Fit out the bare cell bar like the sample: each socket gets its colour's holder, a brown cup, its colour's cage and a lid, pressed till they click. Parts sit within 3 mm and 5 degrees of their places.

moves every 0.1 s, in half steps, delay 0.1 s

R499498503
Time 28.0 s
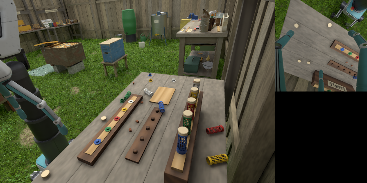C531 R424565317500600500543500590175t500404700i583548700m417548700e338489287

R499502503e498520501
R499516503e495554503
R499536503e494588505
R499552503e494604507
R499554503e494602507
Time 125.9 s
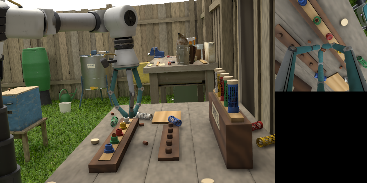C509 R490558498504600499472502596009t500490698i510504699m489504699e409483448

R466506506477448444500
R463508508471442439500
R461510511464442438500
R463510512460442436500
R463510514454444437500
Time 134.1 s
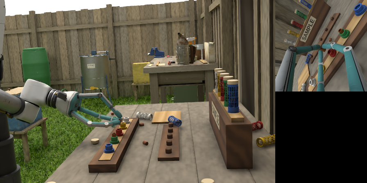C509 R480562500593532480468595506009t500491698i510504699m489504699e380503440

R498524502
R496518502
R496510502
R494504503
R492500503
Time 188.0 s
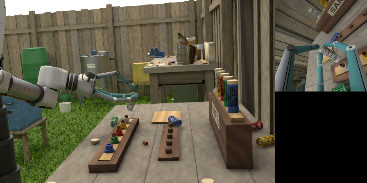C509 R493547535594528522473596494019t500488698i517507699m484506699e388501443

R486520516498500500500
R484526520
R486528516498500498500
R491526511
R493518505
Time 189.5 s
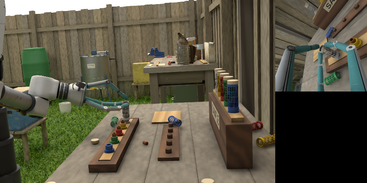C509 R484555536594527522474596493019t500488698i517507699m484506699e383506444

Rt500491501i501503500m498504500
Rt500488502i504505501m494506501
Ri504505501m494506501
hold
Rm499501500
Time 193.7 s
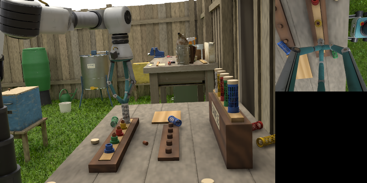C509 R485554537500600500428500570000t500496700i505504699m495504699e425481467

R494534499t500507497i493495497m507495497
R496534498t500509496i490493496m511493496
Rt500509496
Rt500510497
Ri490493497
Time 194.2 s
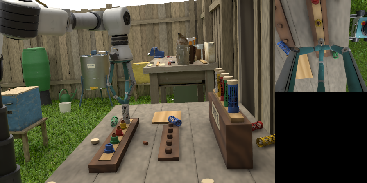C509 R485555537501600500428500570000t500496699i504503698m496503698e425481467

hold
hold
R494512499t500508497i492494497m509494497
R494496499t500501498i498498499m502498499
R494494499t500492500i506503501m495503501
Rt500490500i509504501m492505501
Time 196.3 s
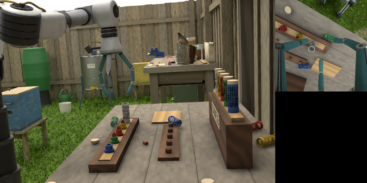C509 R476547545504600500529499596085t500451700i542524700m458524700e423487469

R473498527506596497500e494530515
R471500530506596497500e497514506
R473504527506596497500e500504504
R473522527505596495500e495518507
R473546527506596497500e485540512
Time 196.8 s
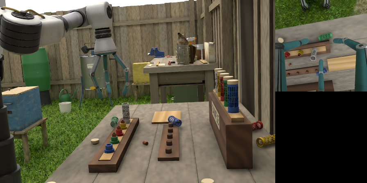C509 R472548550507600500580495559085t500451700i542524700m458524700e423491471

R471576528506594497500
R473594527508590497500
R479588523506574497500
R484570518504554498500
R489542511502532498500
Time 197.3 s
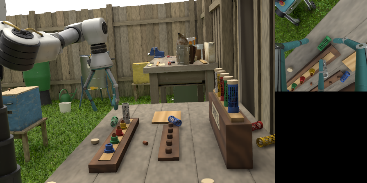C509 R467564554508600500599492508085t500451700i542524700m458524700e417503475

hold
R496506502
hold
hold
hold
R498512502
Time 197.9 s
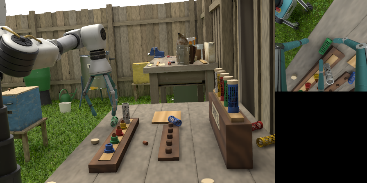C509 R467566555509600500600491501085t500451700i542524700m458524700e416505476

R498526502
R498544502
R500552502
R500546502
R498534502t500503500i497499500m502499500
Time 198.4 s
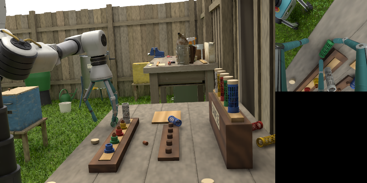C509 R467574555508600500600492501085t500451700i542524700m458524700e414508477

Rt500508500i493496500m507496500
Rt500512500i490494500m510494500
Rt500512500i490494500m511494500
Rt500503499i496498499m504498499
Rt500507498i491495498m509495498
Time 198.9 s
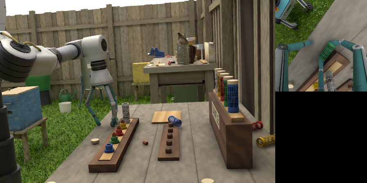C509 R467576555509600500600491501059t500465700i531518699m469518700e413509477

hold
Rt500506499i493496499m507496499
Ri493498499m507498499
Rm507498499
Rt500497502i499502501m502502501
R500492502i498502501
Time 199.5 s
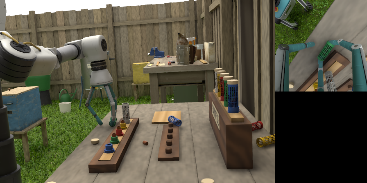C509 R467576555509600500600491501051t500470698i530515699m470515699e413509477

R500480502i498502501
R503452508500496500500m503500500
R510428519500490500500i497500500
R527426545500472500500i496499500e548456529
R547440573498452500500m504500500
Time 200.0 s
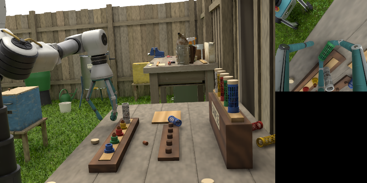C509 R468568557509600500599491506055t500468700i530517700m470517700e417506478

R564478597498436500500i495499499m504499499
R573512606498428500500m505499499
R561532593500438498500i495499499
R548532569500452498500m506499499
R527522541
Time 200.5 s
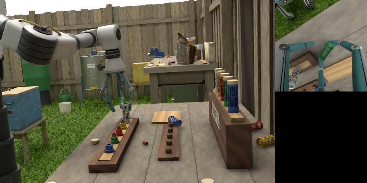C509 R480569574508600503589492545054t500468700i530517700m470517700e427499494

Ri494499499
Rm506499499
Ri494498499m507499499
Ri493498499
Rm507498498
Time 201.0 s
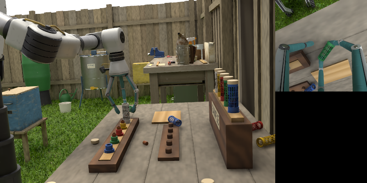C509 R482570577508600503586491550054t500468700i530516700m470517700e428499496

R498500502i493498498m508498498
R498506502
R498516502i492499499
R498526502502498502500i492499499
R498534502i491499499m508499499
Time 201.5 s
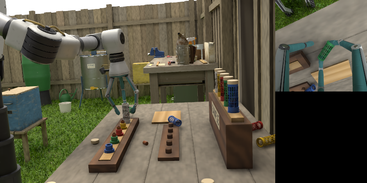C509 R482572577508600504586491550053t500468700i530516700m471516699e428499497

R498530502
R498522502t500497500i493501499m506500499
R496512502t500496500i494501499m505501499
R496504500t500498500
R496500498t500496500i498503499m502503499
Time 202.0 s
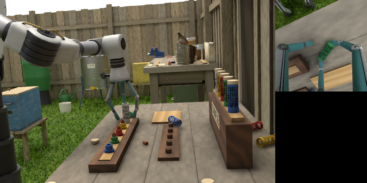C509 R482577577507600505586492551056t500465700i529517700m470517699e426501497

R496498498t500498500i498502499m503502500
R494498499t500493500i503504499m498504500
Rt500498500i501501500m499501500
R494498499t500493500i506503500m494503500
R494498499t500497500i504500501m495500500
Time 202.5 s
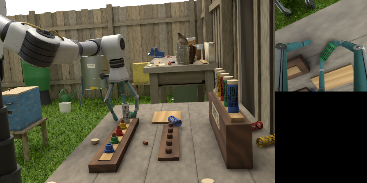C509 R481577576507600505586491551066t500459700i532521699m468521699e426502496

R494498499t500491499i509502500m491502500
R494500499t500490499i508502500m492503500
Rt500495500
Rt500501500m498501500
hold
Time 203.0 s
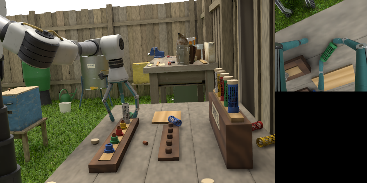C509 R481577576507600505586492551086t500450699i542524699m458524699e426502495

Rt500502500
Rt500501501
Rt500501501
hold
hold
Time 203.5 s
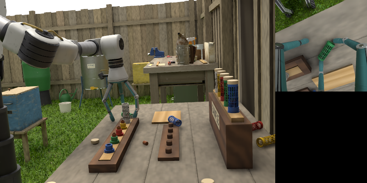C509 R480576576507600504586492551085t500451700i542524699m458524699e426502495

Rt500501500
hold
R498496502
R498488502t500502500
R500476502500494498500
R504462500500484500500t500499500
R508460497500466500500t500505500i495497500m505497500e519464490
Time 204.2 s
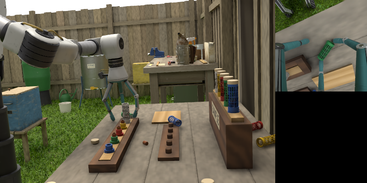C509 R481575576507600505585491552084t500452700i542524699m458524699e426501495

R512468497500446502500t500511500i490495500m510494500
R515478494498430502500t500512500i489494500m510494500
R517484494498420502500t500512500i490494500m510494500
R519488494500416502500t500512500i490494500m510494500
R519490494500412502500t500502500i498499500m502499500
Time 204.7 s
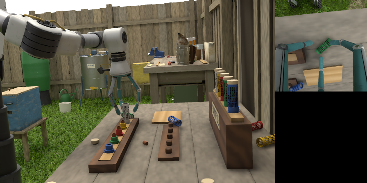C509 R483570574504600506559493581053t500468700i529517699m471517699e430493493

R521490491502412500500t500506498i492496498m508496498
R521490493502412500500t500503500i497498500m503498500
R521488493504412500500i497498501m503498501
R519490494504412500500t500502500i498499500m502499500
R519490492506412499500t500507498i492496498m508495498
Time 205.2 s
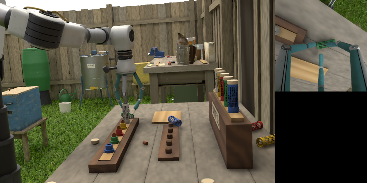C509 R487568573499600509504491600039t500475700i523513699m477513699e433487494

R519490492506414499500t500499500i500500501m500500501e513470507
R517490494506426499500t500497501i503501501m497501501
R514492496504442498500i504502501
R508494499504462498500m499501500
hold
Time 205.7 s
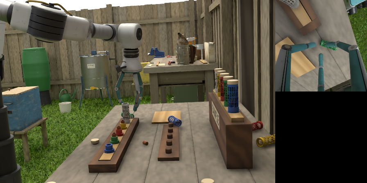C509 R490567571494599511456488589038t500475699i522512699m478512699e435483495

hold
hold
hold
hold
R493498511494498497500
R486496522487498493500
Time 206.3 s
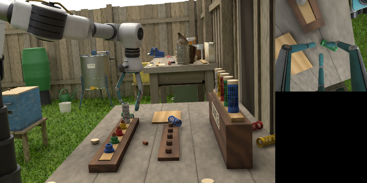C509 R491566571494599511450488586038t500475700i522512699m478513700e435483494

R481496530483496490500
R480496533481496490500
R485496524485498492500
hold
hold
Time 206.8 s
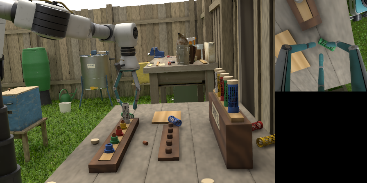C509 R488566575500600501448499586038t500475700i522512699m478513700e436482500

hold
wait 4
R496500502
hold
hold
hold
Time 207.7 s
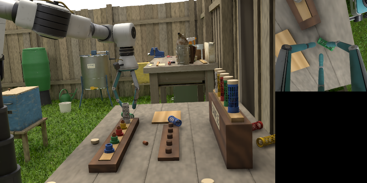C509 R488566576500600500448500586038t500475700i522512699m478513700e436482500

R500504496
R501514490
R501528478
R502540470
R503544471
R502540480
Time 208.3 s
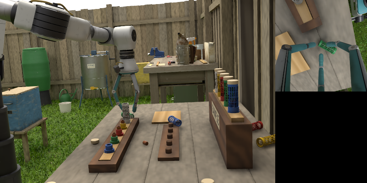C509 R488571572500600500448500586038t500475700i522512699m478513700e435484498

R499530492
R498520498t500503500i498499500m502499500
Rt500505500i496498500m504497500
Rt500505500i496498500m504497500
Rt500505500i496498500m504497500
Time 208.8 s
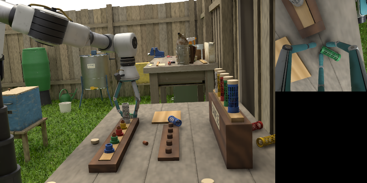C509 R489576570500600500448500586031t500479700i519511699m481511699e434487498

Rt500504500i496498500m504498500
Rt500501499i498499499m503499499
Rt500504498i493496497m508496497
hold
Rt500504499i492497498m508497498
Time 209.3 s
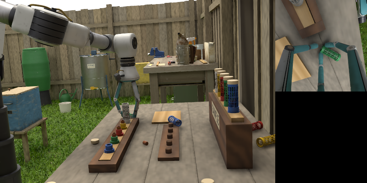C509 R489576570500600500448500586022t500485698i517508699m484507699e434487498

hold
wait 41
R498492500
R498482498502504500500
R499460488506516499500
R497438474510532501500
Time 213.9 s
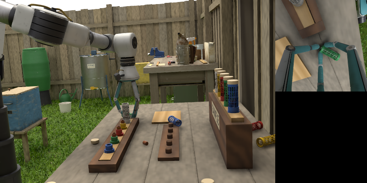C509 R489575570500600500449500586020t500487697i517507699m484507699e434486496

R495416456516552502500e488476415
R493402442523568503500
R492392432527580507500
R494392428529584509500
R493400426532586512500
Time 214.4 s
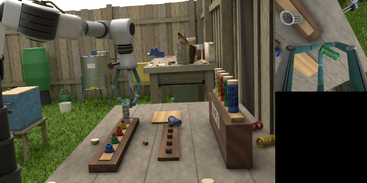C509 R488558561502599513486487598020t500487697i517507699m484507699e429482477

R493418426532586516500
R491444427533586520500
R492468429533584524500
R494486428534584528500e432518419
R494496428532582530500
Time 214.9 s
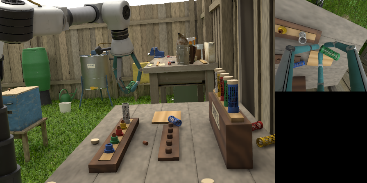C509 R487545548504594533543468585020t500487697i517507699m484507699e417484458

R494498428532582534500
R492500429533580536500
R491502427535578540500
R493502426535576542500
R493502426535574544500
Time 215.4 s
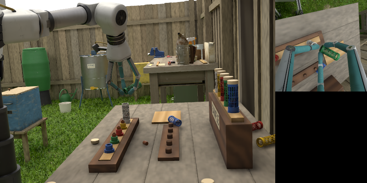C509 R486545535506586551586470541020t500487697i517507699m484507699e404488446

R494502428536572548500
R494502428534570552500
R494500428537568554500
R494502428535566556500
R492502429537564560500e457498473
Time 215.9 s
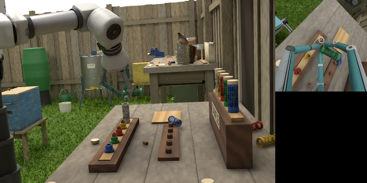C509 R485545522508573567600498491020t500487697i517507699m484506699e392490439

R494502428538560562500
R494502428538558564500
R494502428538554566500
R492502430536552568500
R492502430539548572500
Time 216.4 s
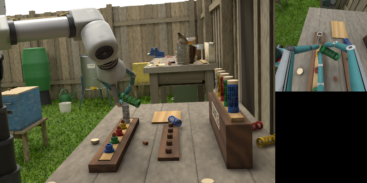C509 R484545508510558581580544459020t500487697i517507699m484506699e386490435

R492502430539544574500
R494502430539542574500
R494504432537538576500
R492504432537534576500
R492502436537530572500e528504517
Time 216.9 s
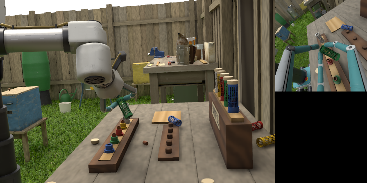C509 R483545495511540591534584459020t500487697i517507699m484506699e386491436

R494500448529524561500
R496500464521516544500
R496498480513510527500
hold
hold
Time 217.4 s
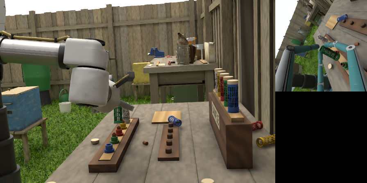C509 R482545486512528595498596472020t500487697i517507699m484507699e389491438

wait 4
R498496502
hold
hold
R494502501
R490512499
R483524496498500498500
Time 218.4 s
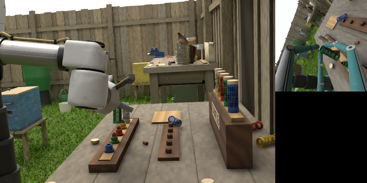C509 R482545486512527596497596473020t500487697i517507699m484507699e389492438

R479534494498500496500
R481536494
R485532496
R492524497
R496516496
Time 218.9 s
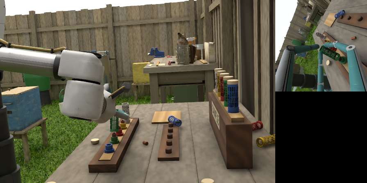C509 R479551484512528595498596472020t500487697i517507699m484507699e388494439

R495510491
R494508485
R494508481
R494510483
R497510490
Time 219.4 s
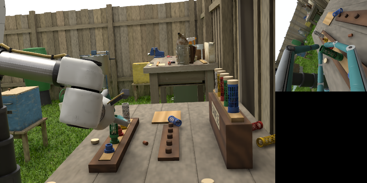C509 R478554482512528595498596472019t500487697i517507699m484507699e390495440

R498510496
Rt500497501i495500499m504500499
Rt500492502i501503500m498504500
Rt500488502i504505501m495506501
Ri505506501m495506501
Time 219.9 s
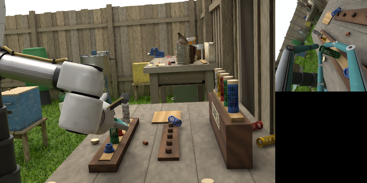C509 R478556480512528595498596472026t500481699i518509699m482509699e391495441

Rm496503500
Ri502501500
hold
R496496504500500498500
R496488504493498495500
R496478504484496488500
